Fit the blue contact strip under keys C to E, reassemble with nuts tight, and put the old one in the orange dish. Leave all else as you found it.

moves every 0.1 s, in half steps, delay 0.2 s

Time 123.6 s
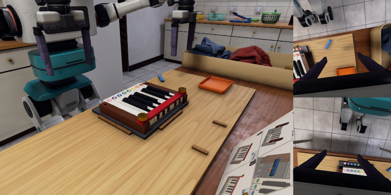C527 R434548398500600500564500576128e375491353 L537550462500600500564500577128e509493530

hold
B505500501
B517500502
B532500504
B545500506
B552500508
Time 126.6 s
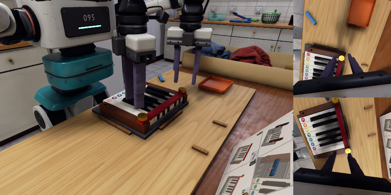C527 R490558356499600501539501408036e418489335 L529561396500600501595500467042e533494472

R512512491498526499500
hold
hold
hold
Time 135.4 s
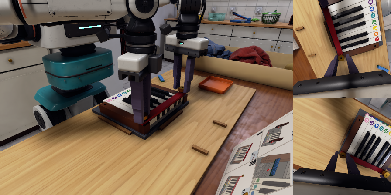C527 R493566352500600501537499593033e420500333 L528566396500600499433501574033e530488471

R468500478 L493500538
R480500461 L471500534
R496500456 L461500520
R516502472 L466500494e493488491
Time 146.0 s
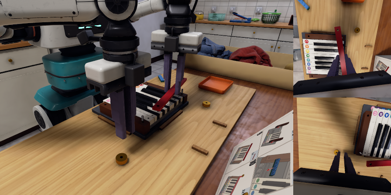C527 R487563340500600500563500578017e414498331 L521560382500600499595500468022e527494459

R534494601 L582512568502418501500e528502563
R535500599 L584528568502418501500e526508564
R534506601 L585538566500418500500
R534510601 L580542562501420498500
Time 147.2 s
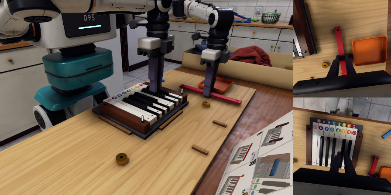C527 R505566393499600500563500578017e443497351 L557579410500600500562500578022e537503483

R499506497
hold
hold
hold
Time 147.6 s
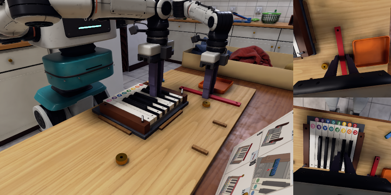C527 R505569393499600500563500578010e443498351 L556580410500600500562500579032e537503483

hold
R500492500 L500486500e498488499
R500482500 L500472500e496478499
R500474500 L500462500e496478499
R499468497 L498458499500500500485e497484501
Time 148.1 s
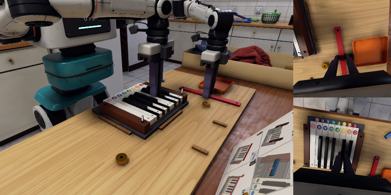C527 R505568393499600500563500578010e443497351 L557578410500600500562500579032e537502483

R486464485 L480460495e496480499
R469466468 L461462490e494478498
R452470449 L436464483
R438474435 L418462479
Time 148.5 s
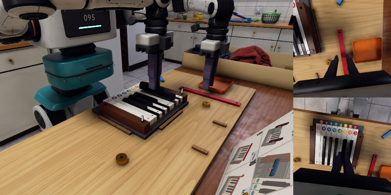C527 R501560389500600500563500578010e439493348 L552568409500600500562500579032e536497483

R433480427 L412464479
R433486427e419496452 L410470478
R434490428e419498458 L412484479
R433496427e418506462 L413498477
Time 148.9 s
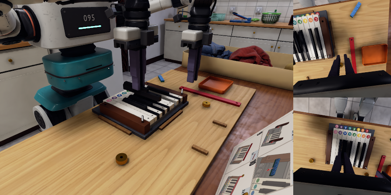C527 R487556374500600500563500578010e422492336 L533561405500600500562500579017e534492480

R433510427e417514466 L411512477
R434526428 L414518478500502500500
R434538428 L439518487
R435546432 L465520492
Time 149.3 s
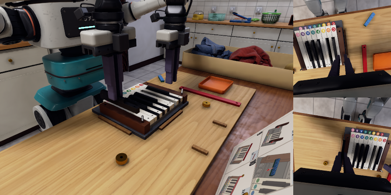C527 R473558358500600500563500578010e404495328 L514562400501600500562500578017e531489473

R450544448 L484526497
R468540465 L496530499
R485542482 L500524500e501504498
R496544494 L500516500500500500492
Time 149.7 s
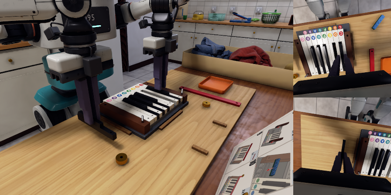C527 R462566347500600501563500578010e391501326 L509567398501600500562500578017e531491470

R500536500
R500522500500500500507
R499510502 L500500500
hold
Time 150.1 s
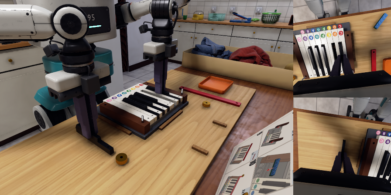C527 R461575345499600500563500578010e389505325 L509570398500600500562500578010e531492470

R500500500 L500500500500500500497
hold
hold
hold
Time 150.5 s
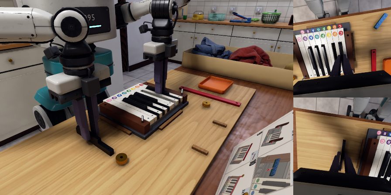C527 R461575345499600500563500578017e389505325 L509570398500600500562500578010e531492470

hold
R500484500 L500492500
R503470503e501480503 L500480500
R515468518 L500472500
R529470538 L503468503500502500500
R547470559 L510464520499518502500
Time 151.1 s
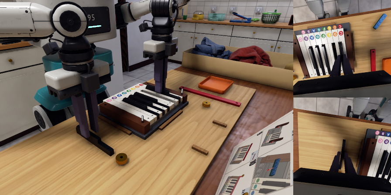C527 R462571346500600500563500578017e391502325 L509567398501600500562500578010e530490470

R558470576 L517462540499538502500
R563474584 L526464564500562500500
R565480585e589476530 L534470584501578498500e520500586
R565486585e587478535 L537494592500586500500e520514594
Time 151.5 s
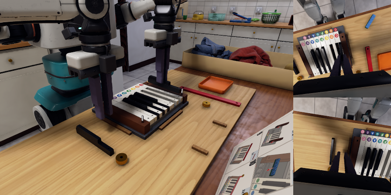C527 R472565360499600500563501578017e408498329 L512559405500600499577501564010e533489480

R563492584e585486541 L537520592502588501500e518530593
R563500584e583492547 L537536592503586499500e512540591
R563504584 L537540587503584499500e506540591
R563510584 L526540569502566501500e500534570
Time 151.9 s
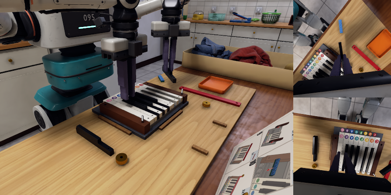C527 R486562379499600500563501578017e427494338 L520559425500600499600500503010e537495501

R561518579 L516540544502542501500
R546522557 L508544520502520501500
R527524533 L504546506501506498500
R510526512 L500536500
